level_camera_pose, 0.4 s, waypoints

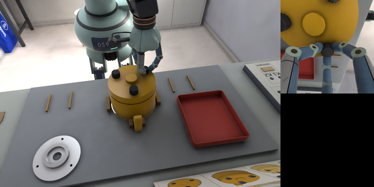R 7 375 447, 1 100 -1, 27 1 96, 19, tips 0 -18 146, 16 10 147, -14 8 146. Base. Camera 518, -2 74 67, 100 2 0
R502594362501600499527501596019t500500500i500500500m500500500 B500500500

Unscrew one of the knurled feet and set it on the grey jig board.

R501594362500600499474501597004t500508496i487486491m515497493
